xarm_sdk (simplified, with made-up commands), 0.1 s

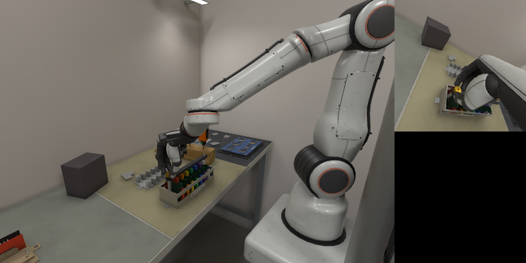R 485 185 134, 11 -3 -99, 97 -20 12, 14, tips 21 51 174, 33 88 177, 8 85 175, -14 58 83, -30 58 75. Base. Camera -31 611 494, 64 -71 -30, -74 -67 -1
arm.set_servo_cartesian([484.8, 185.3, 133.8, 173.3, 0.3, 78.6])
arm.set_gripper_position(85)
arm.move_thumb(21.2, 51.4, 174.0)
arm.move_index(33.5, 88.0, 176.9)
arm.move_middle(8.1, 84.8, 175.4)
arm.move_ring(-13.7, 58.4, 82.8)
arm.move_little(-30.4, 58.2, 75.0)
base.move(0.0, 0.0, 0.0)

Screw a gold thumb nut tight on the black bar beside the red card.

arm.set_servo_cartesian([485.7, 185.1, 133.1, 173.5, 0.3, 78.5])
arm.set_gripper_position(2)
arm.move_thumb(24.2, 68.4, 168.0)
arm.move_index(31.4, 78.3, 174.6)
arm.move_middle(8.0, 80.4, 174.0)
arm.move_ring(-14.7, 59.1, 80.1)
arm.move_little(-30.4, 59.2, 72.0)
base.move(0.1, 0.0, 0.0)
